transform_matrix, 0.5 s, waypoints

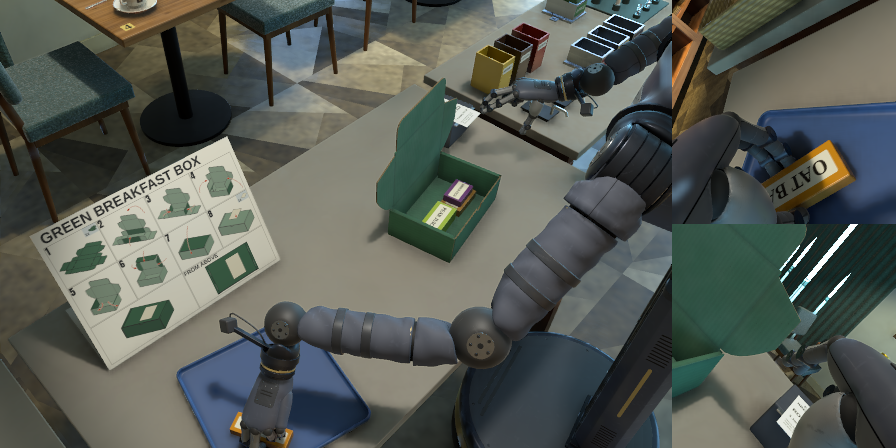R 405 -232 149, 43 20 -88, 79 38 48, 96, tips 16 -12 123, 24 105 124, 7 106 125, -10 40 66, -21 39 60. L 428 683 20, 0 0 -100, 26 -97 0, 32, tips 15 -22 124, 24 -69 126, 6 -70 125, -10 -42 56, -22 -41 51. Base. Camera 37 1020 1071, 39 -57 -72, -82 -57 0
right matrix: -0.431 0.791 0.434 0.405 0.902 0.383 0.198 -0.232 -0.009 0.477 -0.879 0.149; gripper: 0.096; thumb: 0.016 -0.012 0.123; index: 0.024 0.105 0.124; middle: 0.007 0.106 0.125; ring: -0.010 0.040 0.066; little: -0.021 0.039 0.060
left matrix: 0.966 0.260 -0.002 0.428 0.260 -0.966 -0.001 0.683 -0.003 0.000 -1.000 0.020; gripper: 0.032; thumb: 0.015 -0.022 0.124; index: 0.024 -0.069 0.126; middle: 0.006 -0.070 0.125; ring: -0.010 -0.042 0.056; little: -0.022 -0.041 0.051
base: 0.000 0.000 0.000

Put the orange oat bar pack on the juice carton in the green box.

right matrix: -0.433 0.791 0.432 0.405 0.901 0.384 0.199 -0.232 -0.008 0.476 -0.880 0.149; index: 0.024 0.106 0.124
left matrix: 0.983 0.183 -0.001 0.428 0.183 -0.983 0.000 0.660 -0.001 -0.001 -1.000 0.092; gripper: 0.018; thumb: 0.016 -0.034 0.122; index: 0.023 -0.063 0.124; middle: 0.006 -0.065 0.123; little: -0.021 -0.041 0.052
